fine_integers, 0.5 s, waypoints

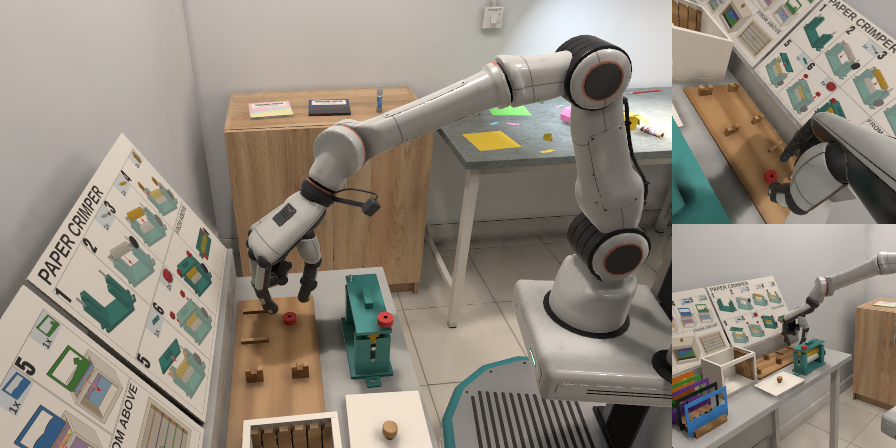R 669 169 66, -1 0 -100, 83 56 -1, 22, tips 22 36 177, 22 97 179, 9 61 105, -14 57 94, -30 55 85. Base. Camera 511 891 678, 8 -85 -53, -100 -9 -1
66870,16910,6585,-14739,-27642,83,2206,2165,3595,17680,2186,9714,17856,891,6147,10550,-1406,5712,9385,-3041,5525,8453,0,0,0

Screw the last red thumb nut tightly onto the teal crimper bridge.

66773,16922,5226,-14800,-27650,40,2024,2165,3794,17680,2186,9514,17856,882,6144,10558,-1413,5714,9402,-3005,5557,8507,-6,-13,-1
